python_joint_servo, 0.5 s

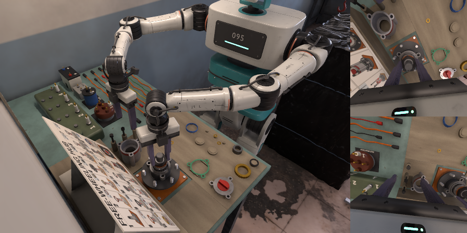R joints 84 40 -85 83 85 -90 46, 531 -237 943, 0 0 -100, 5 100 0, 85. L joints 86 -3 -92 44 88 -86 113, 573 -7 929, 0 0 -100, -91 42 0, 45. Torso joints 404. Base. Camera 919 358 1602, -56 -47 -68, -65 76 1
right.servo_j([1.461, 0.701, -1.487, 1.456, 1.484, -1.578, 0.803])
right.gripper.move(0.085)
left.servo_j([1.505, -0.059, -1.599, 0.775, 1.544, -1.506, 1.969])
left.gripper.move(0.045)
torso.move(0.404)
base.move(0.000, 0.000, 0.000)

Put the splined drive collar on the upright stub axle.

right.servo_j([1.466, 0.702, -1.485, 1.459, 1.487, -1.583, 0.805])
left.servo_j([1.516, -0.057, -1.611, 0.777, 1.560, -1.506, 0.907])
left.gripper.move(0.036)
torso.move(0.401)
